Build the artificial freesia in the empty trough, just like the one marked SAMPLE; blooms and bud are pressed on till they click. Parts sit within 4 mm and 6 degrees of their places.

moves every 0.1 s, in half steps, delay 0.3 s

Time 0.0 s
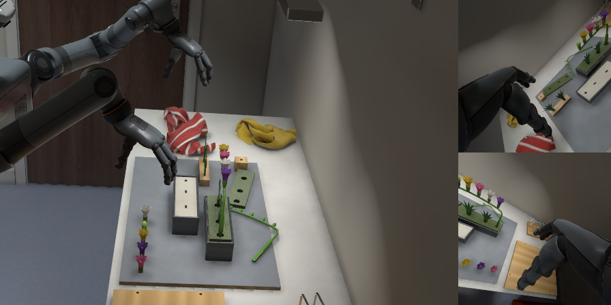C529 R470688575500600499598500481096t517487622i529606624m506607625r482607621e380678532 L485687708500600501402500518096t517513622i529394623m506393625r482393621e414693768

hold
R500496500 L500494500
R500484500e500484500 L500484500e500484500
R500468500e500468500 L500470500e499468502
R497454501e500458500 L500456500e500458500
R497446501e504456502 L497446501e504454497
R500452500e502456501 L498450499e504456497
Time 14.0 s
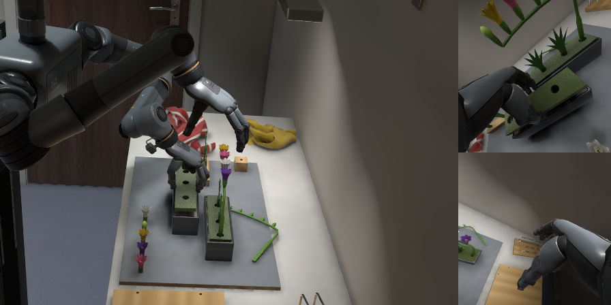C529 R506661568500600500598500482096t517487622i529606623m506607625r482607621e417650526 L492744651500600501400500494052t517488624i527419624m506419624r487458557e465693740

L500510500e502496501
L500508500
L500506500
L500508500
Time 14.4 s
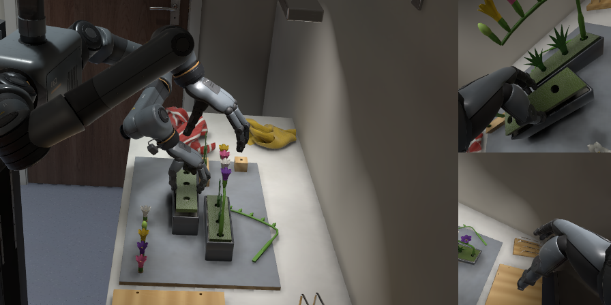C529 R507661568500600500598500482096t517487622i529606623m506607625r482607621e417650526 L493746652499600501400499493052t517488624i527419624m506419624r487458557e465693741

L500510500
L500508500
L500506500
hold
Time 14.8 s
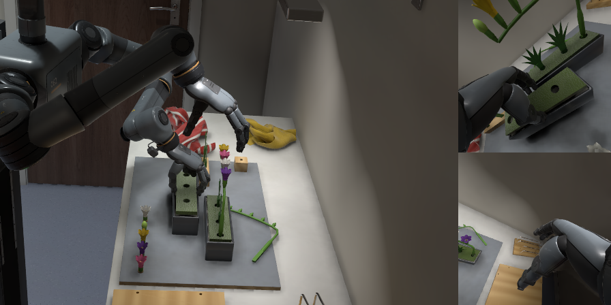C529 R506661568500600500598500482096t517487622i529606623m506607625r482607621e417650526 L493747652499600501400499493052t517488624i527419624m506419624r487458557e465693740

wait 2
Lt501494500i500503500m500503500r500499500
L500498500t500499500i500501500m500501500r500500501
Lt500501500i500499500m500499500r500501500
Lt500501500i500498500m500498500
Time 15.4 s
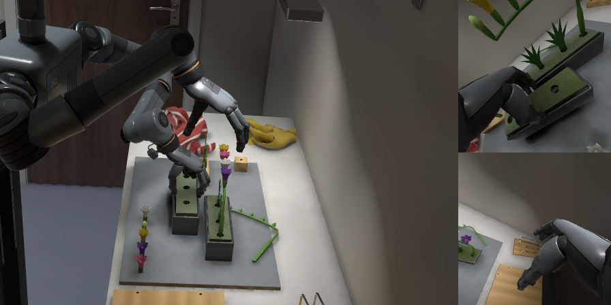C529 R506661568500600500598500482096t517487622i529606623m506607625r482607621e417650526 L493749652499600501400499493052t517488624i527419624m506419624r487458557e465694740

Lt500502500i500497500m500497500
Lt500502500i500497500m500497500
Lt500504500i500496500m500497500r500500504
Lt500503500r500501505
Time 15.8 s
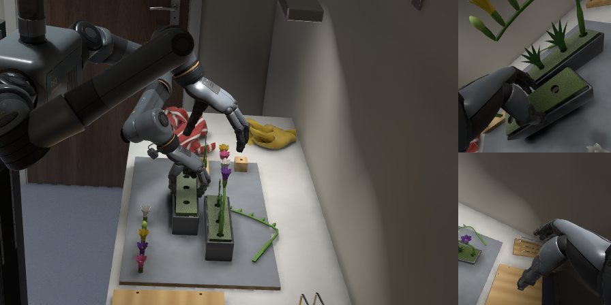C529 R506661568500600500598500482096t517487622i529606623m506607625r482607621e417650526 L493748652499600501400499493056t517490624i527417624m506417625r487459557e465694740

L499492502r500501506
L500474504m500499500r500500506
L504458518
L514456552r500500503
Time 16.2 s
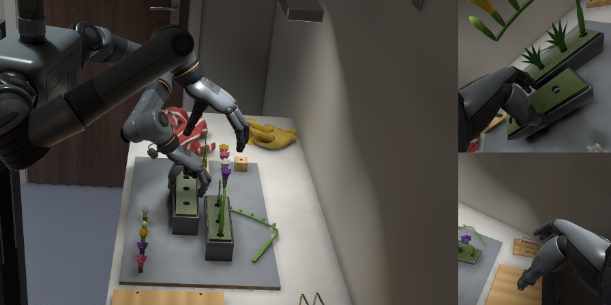C529 R506661568500600500598500482096t517487622i529606623m506607625r482607621e417650526 L493748652499600501400499493063t517493624i527413624m506414625r487460561e465694740

L519462577498500499500t500496500i500505500m500504500e461442572
L515474575t500491500i499511500m500510500e457442566
L513480561t500488500i499513500m500512500e458462550
L514484552t500489500i499511500m500512500e446512540
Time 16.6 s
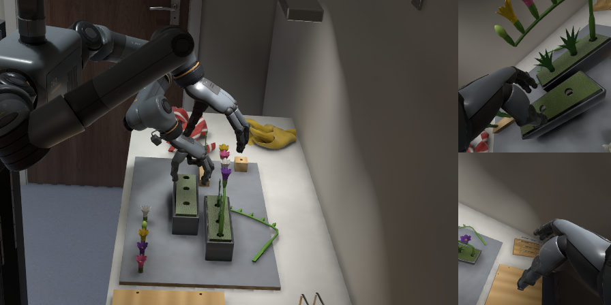C529 R507661568500600500598500482096t517487622i529606623m506607625r482607621e417650526 L495740659499600501400499493063t517493624i527413624m506413625r487460566e463689746

L515484553t500492500i500505500m500505500e423562537
L517484567500500500500t500498500i500503500m500503500e405578532
L520482583t500497500e404558529
L522482588t500498499i500502500m500503499e420512533
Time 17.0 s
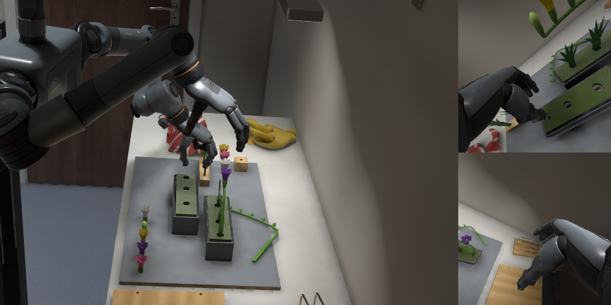C529 R506661568500600500598500482096t517487622i529606623m506607625r482607621e417650526 L498736672499600500400499494037t517481624i526428624m506427625r487460566e452683758

L523484582t500499500i500500501m500501500e439470536
L518496561t500499500
L511510540
L506514519i500500499
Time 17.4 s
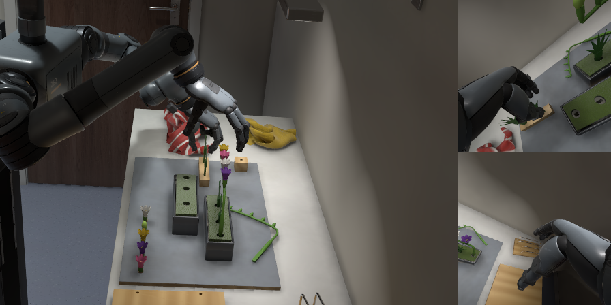C529 R506661569500600500598500482096t517487622i529606623m506607625r482607621e417650526 L502732689499600499400499494031t517477623i526430624m506430624r487460566e433693765

L503506508
hold
hold
L499516497t500498500m500502500
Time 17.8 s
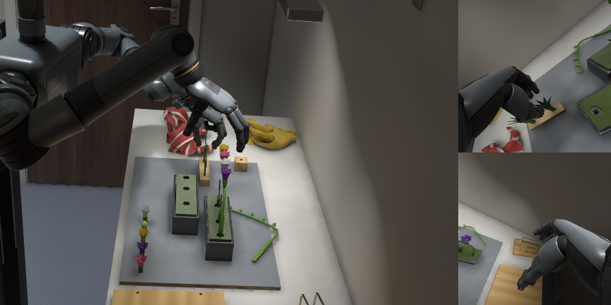C529 R506661568500600500598500482096t517487622i529606623m506607625r482607621e417650526 L505733696499600500400499494031t517477624i526429625m506429625r487460566e427688769

L500532496t500495500i500504500m500505500
L501540498m500505500
L500540500t500496500i500504500m500505500
L500534500t500496500i500504500m500505500
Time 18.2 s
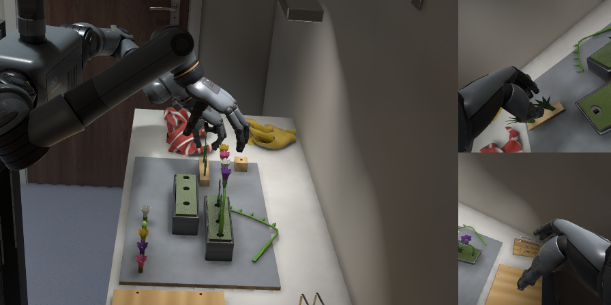C529 R506661568500600500598500482096t517487622i529606623m506607625r482607621e417650526 L505736696499600500400499494029t517476624i526429624m506431625r487460566e426688769

L500526500t500496500i500504500m500505500
Lt500496500i500504500m500505500
L498504499t500496500i500504500m500505500
Lt500496500i500504500m500505500
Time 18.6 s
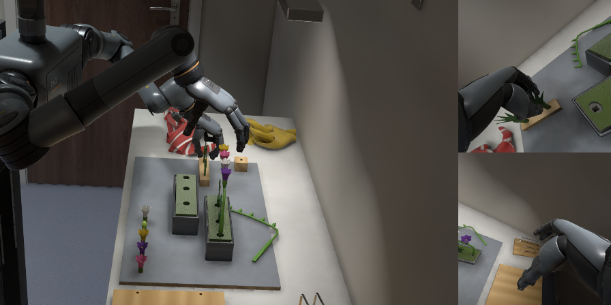C529 R506661568500600499598500482096t517487622i529606623m506607625r482607621e417650526 L505743696499600500400499494018t517470624i525435624m506437625r487460566e426692768

Lt500496500i500504500m500506500
Lt500496500i500504500m500506500
Lt500495500i500504500
Lt500495500i500504500
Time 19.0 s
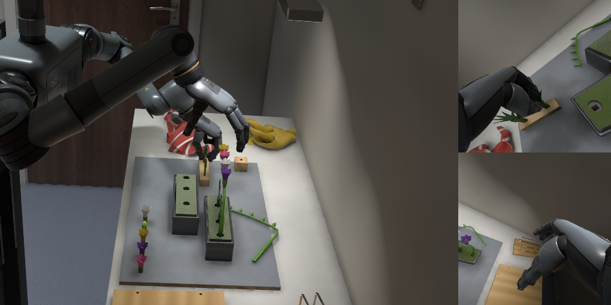C529 R506661568500600500598500482096t517487622i529606623m506607625r482607621e417650526 L505744696499600500400499494007t517465624i525440624m506444625r487460566e425693767

Lt500500499i500504500m500501499
Lt500501499i500505500
Lt500495498i500501499m500504498
L502498501t501488497i500502498m500505498r500500498
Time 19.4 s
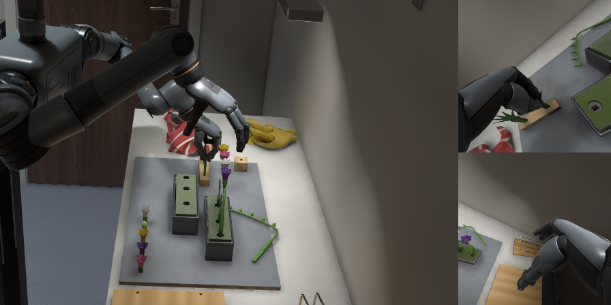C529 R506661568500600500598500482096t517487622i529606623m506607625r482607621e417650526 L505744696499600500400499494000t517462624i524444625m506447626r487460566e425693767

L502482501t502482495i500504498m500507497r500500497
L500462500i500506498m500508496r500500497
L497440489i499507497m500509495r500500497e514474507
L495428479i499508497r500500497
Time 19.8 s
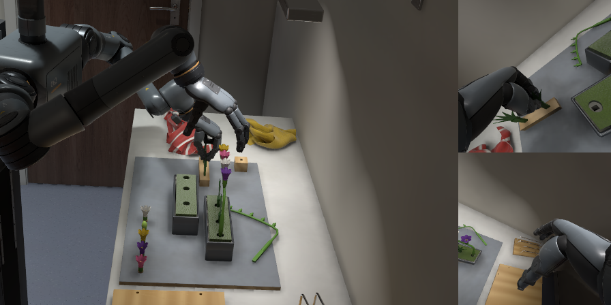C529 R506661568500600499598500482096t517487622i529606623m506607625r482607621e417650526 L505744696499600500400499494000t517460623i524446624m506448625r487460565e425693767

L493440461499500497500r500500497e527524482
L490462445r500500497e523594451
L487474437501500498500e525622425
L484480422502500496500m500509496r500499498e542592423
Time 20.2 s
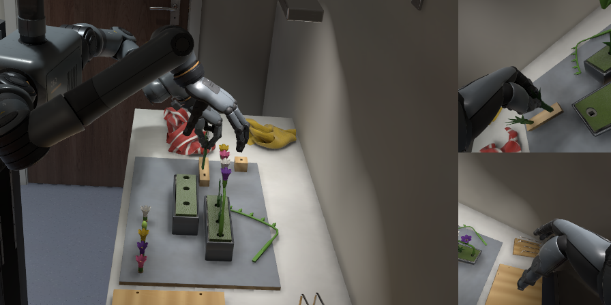C529 R506661568500600499598500482096t517487622i529606623m506607625r482607621e417650526 L504731693500600500400500494000t517459623i524445624m506448625r487460561e428689768

L482484405501500494500
L479488397501500494500
L478490394501500494500r500499499
L478492394501500494500
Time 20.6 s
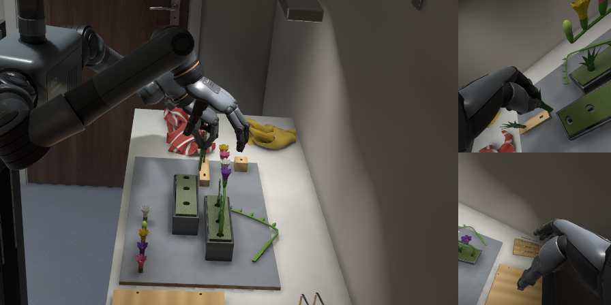C529 R506661568500600499598500482096t517487622i529606623m506607625r482607621e417650526 L501726678503600500400503494000t517459623i524446624m506448625r487459558e435709755

L479494397500500496500
L481498407499500497500r500499499e548510417
L484504417499502497500
L488512440
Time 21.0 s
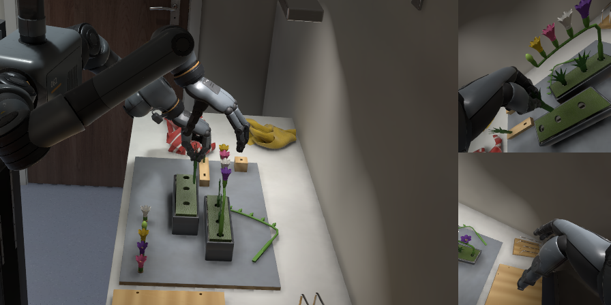C529 R507661568500600499598500482096t517487622i529606623m506607625r482607621e417650526 L497724655508600501401508493000t517459623i524446624m506448625r487458557e450715737

L492518464498500499500
L497514485
hold
hold
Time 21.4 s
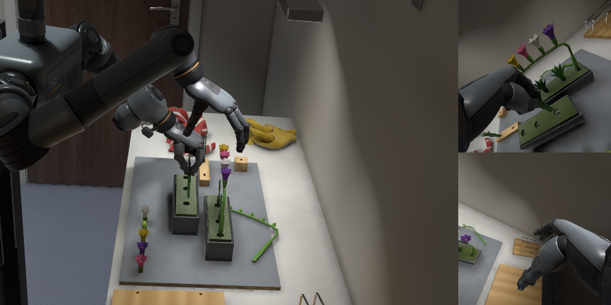C529 R506661568500600499598500482096t517487622i529606623m506607625r482607621e417650526 L494725640509600501401509494000t517459623i524446624m506448625r486457557e458717721

L500500500
hold
L500500500502504501500
L499500502504508502500
L499500502504508502500
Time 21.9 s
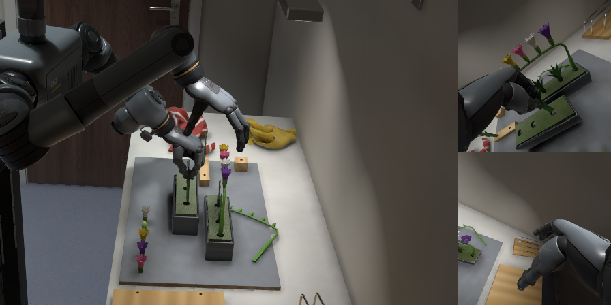C529 R506661568500600499598500482096t517487622i529606623m506607625r482607621e417650526 L494727639510600500401510494000t517459623i524446624m506448625r486457557e458717720

L500502500502508501500
L500502500502510501500
L500502500504510502500
L500506500
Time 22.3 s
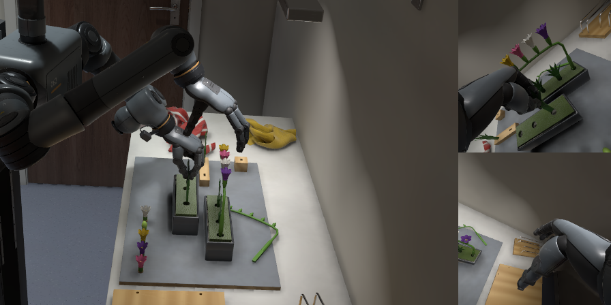C529 R506661568500600500598500482096t517487622i529606623m506607625r482607621e417650526 L494727639509600501400509498000t517459623i524446624m506448625r486457557e458717720

L500514500
L500516500
L500514500
L500508500
